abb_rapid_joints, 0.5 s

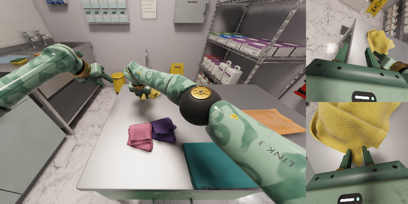R joints 109 -20 -105 26 -122 85 38, 719 56 858, 44 -9 -89, -21 -98 0, 30. L joints 95 48 -62 90 95 -82 -112, 702 246 959, 60 -28 -75, -2 -94 33, 50. Torso joints 180. Base. Head 0 40. Camera 225 0 1222, 77 0 -64, 0 -100 0
T_ROB_R: MoveAbsJ [108.7,-19.9,-105.3,26.0,-122.3,84.5,37.7], vmax, fine, tool0;
T_ROB_R: g_MoveTo 30.5;
T_ROB_L: MoveAbsJ [95.1,47.6,-62.4,90.3,95.1,-81.9,-111.7], vmax, fine, tool0;
T_ROB_L: g_MoveTo 49.8;
Set_torso [180.4];
Set_base [0.0,0.0,0.0];
Set_head [0.0,39.9];

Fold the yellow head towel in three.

T_ROB_R: MoveAbsJ [108.0,-20.8,-105.2,24.1,-122.0,84.4,36.6], vmax, fine, tool0;
T_ROB_R: g_MoveTo 24.5;
T_ROB_L: MoveAbsJ [95.1,47.5,-62.4,90.1,95.2,-81.9,-111.8], vmax, fine, tool0;
Set_base [0.0,0.1,0.0];
